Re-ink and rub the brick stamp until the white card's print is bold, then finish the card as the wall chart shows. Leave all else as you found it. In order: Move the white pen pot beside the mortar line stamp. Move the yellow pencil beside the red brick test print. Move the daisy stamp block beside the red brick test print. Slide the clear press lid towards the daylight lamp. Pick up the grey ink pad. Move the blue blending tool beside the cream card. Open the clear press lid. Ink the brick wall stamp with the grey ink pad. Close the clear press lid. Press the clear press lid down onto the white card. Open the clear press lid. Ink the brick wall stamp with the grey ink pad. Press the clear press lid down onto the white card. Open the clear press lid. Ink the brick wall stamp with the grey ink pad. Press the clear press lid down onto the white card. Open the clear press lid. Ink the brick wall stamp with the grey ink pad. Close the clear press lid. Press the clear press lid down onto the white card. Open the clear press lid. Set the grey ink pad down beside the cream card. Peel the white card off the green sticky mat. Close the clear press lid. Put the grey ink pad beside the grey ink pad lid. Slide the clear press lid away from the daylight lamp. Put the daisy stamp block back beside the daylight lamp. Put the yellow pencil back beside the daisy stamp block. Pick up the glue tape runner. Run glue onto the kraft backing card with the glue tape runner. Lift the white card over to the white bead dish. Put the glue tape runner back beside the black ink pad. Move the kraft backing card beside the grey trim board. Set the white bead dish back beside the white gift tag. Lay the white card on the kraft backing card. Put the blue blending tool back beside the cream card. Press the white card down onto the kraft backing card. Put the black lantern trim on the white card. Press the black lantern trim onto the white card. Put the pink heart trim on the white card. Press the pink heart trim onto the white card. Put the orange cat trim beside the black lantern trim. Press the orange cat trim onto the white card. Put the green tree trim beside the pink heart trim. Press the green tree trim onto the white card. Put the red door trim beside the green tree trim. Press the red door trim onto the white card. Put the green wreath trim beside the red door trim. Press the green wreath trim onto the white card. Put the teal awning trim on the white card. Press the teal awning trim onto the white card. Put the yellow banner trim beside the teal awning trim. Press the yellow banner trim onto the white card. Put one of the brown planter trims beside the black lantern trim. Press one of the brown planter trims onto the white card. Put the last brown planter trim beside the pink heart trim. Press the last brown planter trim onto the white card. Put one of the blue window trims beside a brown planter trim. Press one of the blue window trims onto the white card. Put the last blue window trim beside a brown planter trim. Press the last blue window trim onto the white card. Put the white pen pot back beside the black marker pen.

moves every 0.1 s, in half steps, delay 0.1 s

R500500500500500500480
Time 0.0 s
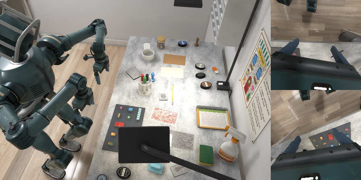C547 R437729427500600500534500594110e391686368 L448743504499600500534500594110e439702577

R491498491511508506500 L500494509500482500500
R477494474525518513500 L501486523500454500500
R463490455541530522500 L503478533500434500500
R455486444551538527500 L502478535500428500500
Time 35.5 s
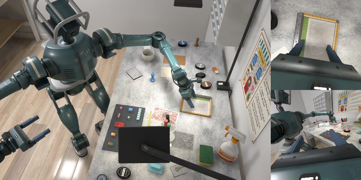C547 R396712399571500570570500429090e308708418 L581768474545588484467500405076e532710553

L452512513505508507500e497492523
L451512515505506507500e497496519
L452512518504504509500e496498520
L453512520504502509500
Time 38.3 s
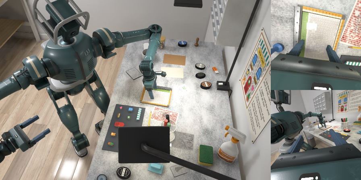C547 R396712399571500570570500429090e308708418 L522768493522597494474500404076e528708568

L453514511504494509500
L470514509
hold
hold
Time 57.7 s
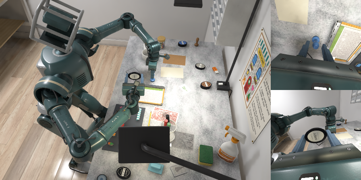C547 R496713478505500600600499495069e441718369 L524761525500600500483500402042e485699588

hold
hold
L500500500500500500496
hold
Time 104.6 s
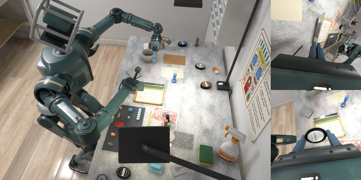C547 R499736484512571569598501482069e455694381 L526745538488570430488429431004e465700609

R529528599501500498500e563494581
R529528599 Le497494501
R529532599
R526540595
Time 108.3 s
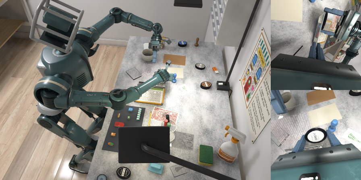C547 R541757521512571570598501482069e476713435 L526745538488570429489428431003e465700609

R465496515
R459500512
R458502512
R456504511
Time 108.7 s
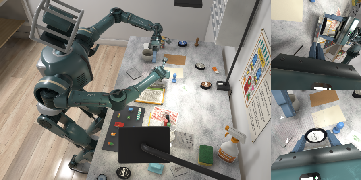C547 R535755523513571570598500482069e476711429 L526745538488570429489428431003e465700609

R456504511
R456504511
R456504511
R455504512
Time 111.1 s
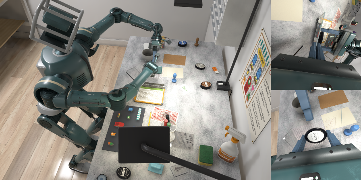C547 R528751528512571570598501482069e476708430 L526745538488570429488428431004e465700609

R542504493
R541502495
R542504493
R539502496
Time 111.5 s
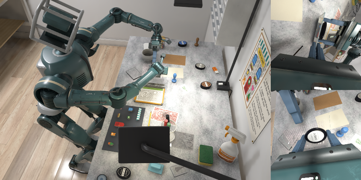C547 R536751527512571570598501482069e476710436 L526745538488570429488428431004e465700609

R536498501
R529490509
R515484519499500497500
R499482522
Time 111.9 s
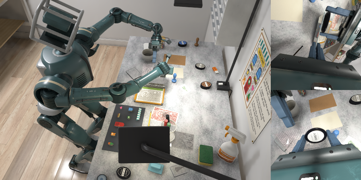C547 R543750528512571570598501482069e475710445 L526745538488570429488428431003e465700609

R483488520
R467496516
R459500512
R455502512
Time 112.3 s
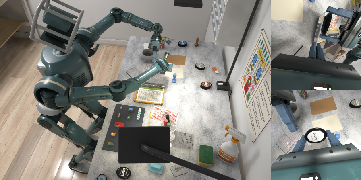C547 R539748530513571569598500482069e476708440 L526745538488570429489428431003e465700609

R456504511
R456504511
R456504511
R455502512
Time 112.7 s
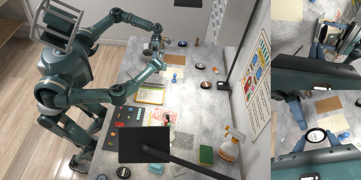C547 R531748532513571570598499482069e476706434 L526745538488570429489428431004e465700609

R456504511
R456504511
R458504512
R456504511
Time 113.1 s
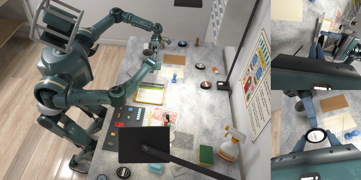C547 R521747533513571570598499482069e476704430 L526745538488570429488428431004e465700609

R456504511
R457504509
R459504510
R463502510
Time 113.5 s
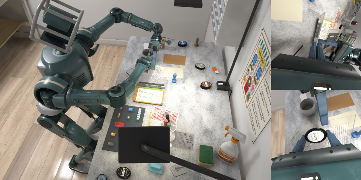C547 R514748535513571570598499482069e476701428 L526745538487570429488428431004e465700609

R474502507
hold
R496502503501500503500
hold
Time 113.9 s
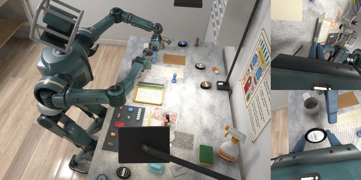C547 R510748535513571569598499482069e476700427 L526745538487570429488428431004e465700609

hold
R493484483
R489464460
R486450432
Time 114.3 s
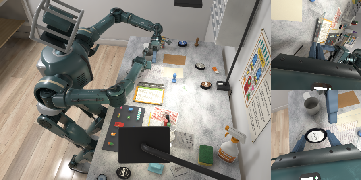C547 R509745533512571570598500482069e475698423 L526745538487570429488428432003e465700608

R481454415
R477462402
R475474398 L501498498502498501500
R474480396 L499490493510498498500
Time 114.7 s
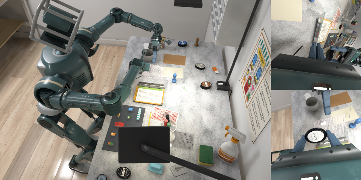C547 R506737515513570570598500482069e470694404 L526745538487570429488428431003e465699608

R476482397 L496482482518500496500
R476480397e445498412 L493476471527500496500
R474482396 L494472465532500495500
R474480396 L492474460537500495500
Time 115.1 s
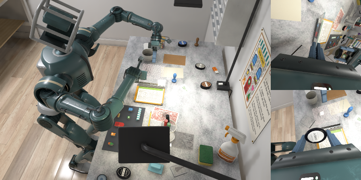C547 R501732493513571570598500482069e458694385 L525741533490580441487441421003e468694605

R476480397 L493476458537500495500
R476482397 L490480459535502494500
R476482397 L491482457535502494500e534448445
R476482397 L492486455537500495500
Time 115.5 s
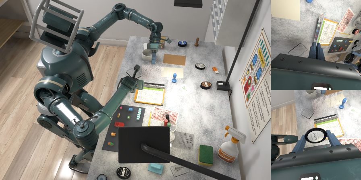C547 R496728471513571570598500482069e443697370 L523736525494594465484465408003e475684596

R474480396 L490488454538500493500
R476480397e421504461 L492492455535500494500
R476482399 L490496454535500494510
R478482405 L491500452538500493508
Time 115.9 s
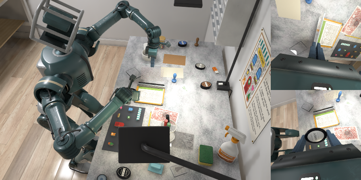C547 R491724449513571570598500482069e426698361 L522734515499600492483492402004e482674580

R480484415 L492502451538500493500
R485488435 L491506452537500495500
R489492456 L491508457535500494508
R496496478 L493510462536500492500
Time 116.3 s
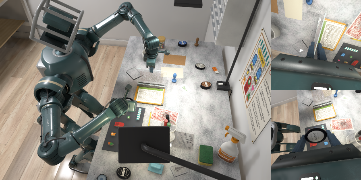C547 R487721433513571569598500482069e417700358 L520735505503598520484520403012e487669559

L493510467538500493516
L494512469538500493500e502496397
L495512468538500493512e498502397
L495512468538500493500
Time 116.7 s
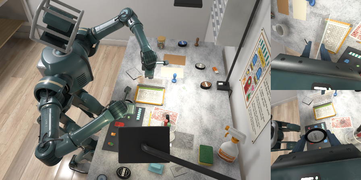C547 R487721432512571569598500482069e416700358 L519737498508589545485546412034e488668538

L494516465535500494500
L492524464522502496500
L492534464510502498500
L495540466500500500500
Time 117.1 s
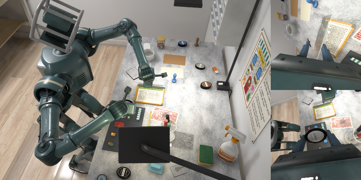C547 R487721432512571569598500482069e416700358 L517741491511577563487564424040e487674521

L495544468493500501500
L494546472488500501500
L496548478486500501500
L497552480485500503500
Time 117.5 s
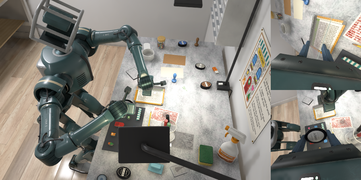C547 R487721432512571569598500482069e416700358 L516750484510580559486560421040e488679518

L497552485485500503500
L498550487486500504500
L498546492487500502500
L500538496490500502500
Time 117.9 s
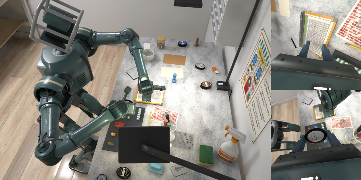C547 R487721432512571569598500482069e416700358 L516761481508586550485551415040e490685519

L499528497493500501500
L500516496
L500510496
L500506496
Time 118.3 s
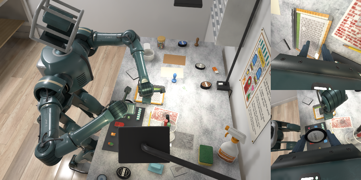C547 R487721432512571569598500482069e416700358 L516766480508588546485547413040e491687520

L499504497
L499502497
L498502495
L498502495
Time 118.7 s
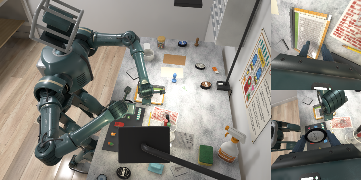C547 R487721432512571569598500482069e416700358 L516767479508588546485547413040e491688519

L498500492
L498498490
L498494490500500500540
L496476498500500500540
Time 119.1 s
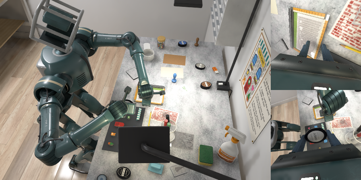C547 R487721432512571569598500482069e416700358 L515767478508588547485547413041e490688517

L494460506497500501540
L491468518486500501500
L482490529475500505500
L479504536468500505500
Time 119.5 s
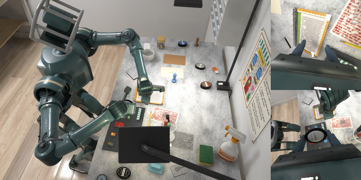C547 R487721432512571569598500482069e416700358 L514761480507591540485541410076e492682527

L475508539467500507500e510480600
L474508541467500507500
L474508541467500507500
L476510537467500507500
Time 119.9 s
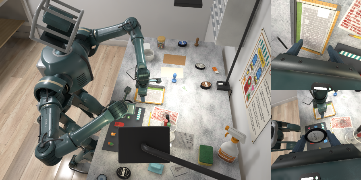C547 R487721432512571569598500482069e416700358 L508763488503598517483518403085e493679549

L479514532472500506500
L487520520482500504500
L495526509
L499518502
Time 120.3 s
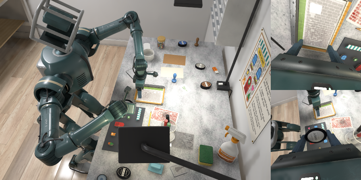C547 R487721432512571569598500482069e416700358 L504766493500600500483500401085e492682561

hold
L500500500
hold
L500502500
L500512500
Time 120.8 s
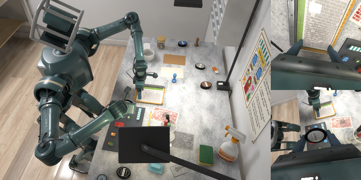C547 R487721432512571569598500482069e416700358 L504768493500600500483500401085e493683561

L500524500
L500522500
L500524500500500500460
L499526502500500500460
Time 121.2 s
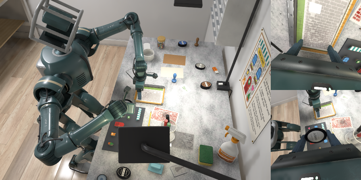C547 R487721432512571569598500482069e416700358 L504769493500600500483500401084e493683561

L499526502500500500460
L499526502502500501460
L499526502501500503463
hold
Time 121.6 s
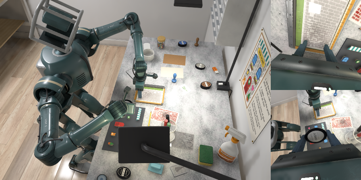C547 R487721432512571569598500482069e416700358 L504769493500600500483500402049e493683560

hold
hold
hold
hold
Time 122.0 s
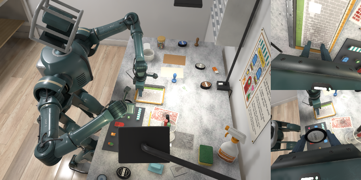C547 R487721432512571569598500482069e416700358 L504769493500600500483500401033e493683560

L498522504
L498510504
L500494504500500500540
L503488504500500500540
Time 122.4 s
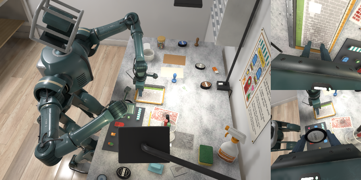C547 R487721432512571569598500482069e416700358 L504768493499600500483500401032e493683561

L510482498500500500540
L526488493500500500540
L540496492501500498535
L540502494
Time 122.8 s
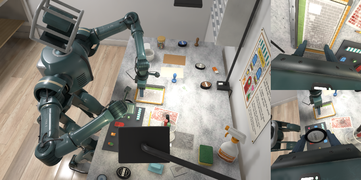C547 R487721432512571569598500482069e416700358 L509766493500600500483500401068e493683560

L532506495500500500500
L518512496
L507516499
L500522500
